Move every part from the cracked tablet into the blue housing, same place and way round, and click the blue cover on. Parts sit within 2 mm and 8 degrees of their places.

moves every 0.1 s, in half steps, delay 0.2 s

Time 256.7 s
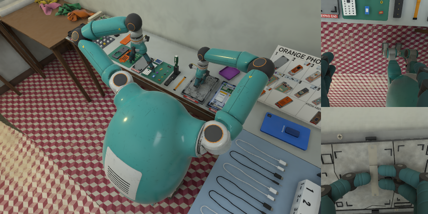C556 R546709432500600501558500582010t500486630i512513631m488513631e589627375 L465661429500600500581499441126t500575645i512426647m488426647e394625441

hold
R500502500
R498502501
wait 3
Rt500506499i500495499m500495500
hold
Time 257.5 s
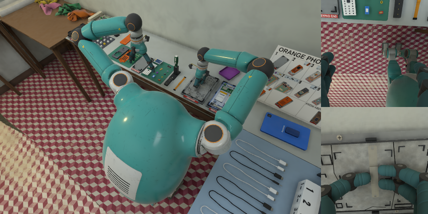C556 R546709432500600501558500582010t500486630i512513631m488513630e589628375 L465661429500600500581499441126t500575645i512426647m488426647e394625441

Rt500505500i500495500m500495500
Rt500501499i500499499m500499499
Rt500503497i500497498m500497498
Rt500504496i500497497m500497497
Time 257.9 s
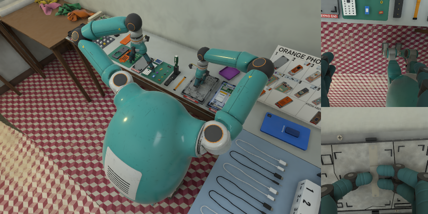C556 R546709432500600501558500582006t500488631i512511631m488511631e589627375 L465661429500600500581499441126t500575645i512426647m488426647e394625441

R499500498
R499494498t500505497m500496498
R502488499i500496498
R503482501
R513482498
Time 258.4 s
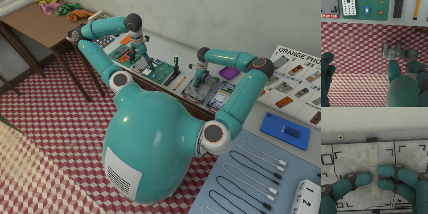C556 R546709432500600501558500582006t500488630i512511631m488511631e589627375 L465661429500600500581499441126t500575645i512426647m488426647e394625441

R529484496
R548488493e523490475
R567492491
R580496489
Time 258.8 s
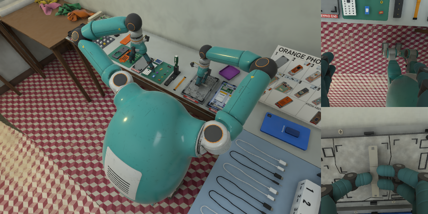C556 R551705431500600501558500582006t500488630i512511631m488511631e592625371 L465661429500600500581499441126t500575645i512426647m488426647e394625441

R586500488
R590500488
R590500488499502498500e530502462
R586500488e525500465
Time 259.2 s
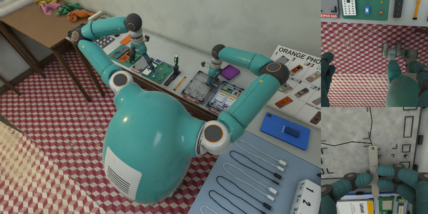C556 R568704429500600501558500582006t500488630i512511631m488511631e601627362 L465661429500600500581499441126t500575645i512426647m488426647e394625441

R579502487e524506468
R566504489e519506472
R551504494
R534506496
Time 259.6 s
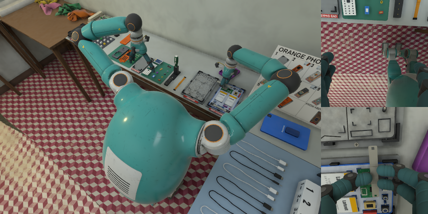C556 R586705426500600500559500581006t500488630i512511631m488511631e606627355 L465661429500600500581499441126t500575645i512426647m488426647e394625441

R519506497
R508504498
hold
hold
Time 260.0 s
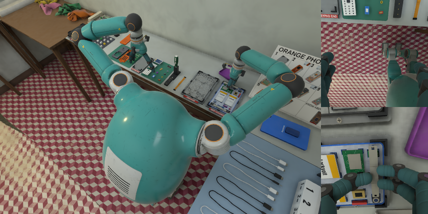C556 R593706425500600500559500581006t500488630i512511631m488511631e607629354 L465661429500600500581499441126t500575645i512426647m488426647e394625441

hold
R498504501
R496508502498498501500
R497510499
R500508500
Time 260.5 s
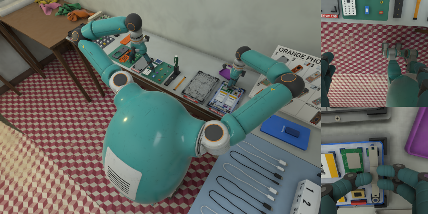C556 R593706425500600500558500581006t500488630i512511631m488511631e607629355 L465661429500600500581499441126t500575645i512426647m488426647e394625441

R500506500
hold
hold
hold
